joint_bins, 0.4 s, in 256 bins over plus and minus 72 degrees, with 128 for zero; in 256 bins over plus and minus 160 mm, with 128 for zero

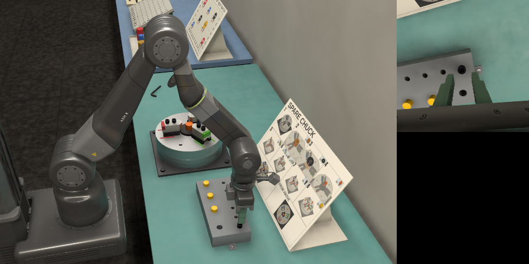R joints 6 45 96 0 40 1, 510 -116 98, 0 0 -100, -13 -99 0, 28. Torso joints 509. Base. Camera 195 -969 1051, 17 79 -59, 98 -22 0

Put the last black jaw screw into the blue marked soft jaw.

128 131 128 128 125 128 65 128 128 128 128
